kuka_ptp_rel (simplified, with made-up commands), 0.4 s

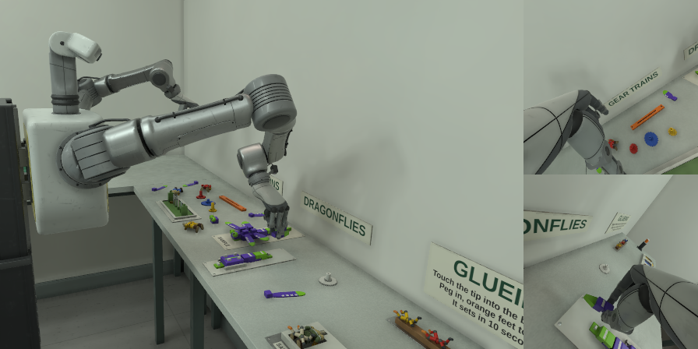R joints 104 49 -112 100 -92 90 -28, 563 -229 85, 1 -1 -100, 9 -100 1, 3, tips 16 38 134, 17 65 135, 7 49 68, -11 46 60. L joints 63 95 -36 111 -92 77 -144, 536 365 305, 0 0 -100, -100 0 0, 73, tips 9 10 133, 16 -112 134, 6 -47 80, -11 -44 72. Torso joints 660. Base. Camera -75 -1167 545, 51 82 -25, 85 -52 4

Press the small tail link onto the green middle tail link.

R: PTP_REL {A1 -4.07, A2 -3.31, A3 0.10, A4 -3.46, A5 2.86, A6 0.25, A7 8.12}
R: GRIP(0.0)
R: SET_thumb({thumb_x -1.0, thumb_y 0.0, thumb_z 0.0})
L: PTP_REL {A1 -0.08, A2 0.15, A3 0.04, A4 0.10, A5 0.08, A6 -0.11, A7 0.00}
L: GRIP(73.6)
